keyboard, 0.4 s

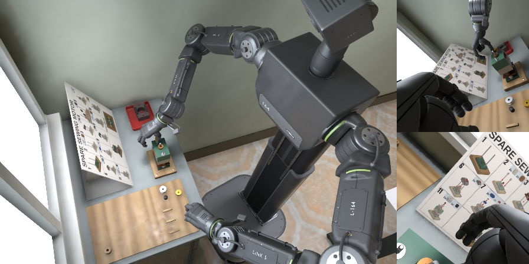R -113 1064 647, 0 100 -1, -94 0 -34, 37, tips 18 12 105, 20 62 105, 5 62 105, -9 34 55, -18 33 50. L 62 963 317, -21 96 20, 69 29 -66, 19, tips 13 -23 105, 20 -55 106, 6 -55 105, -8 -34 55, -18 -33 50. Base. Camera 1220, 6 83 55, 100 -8 0

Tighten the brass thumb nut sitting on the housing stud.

R> d19 w20 q1 x8 thumb -2 3 0 L> a1 w1
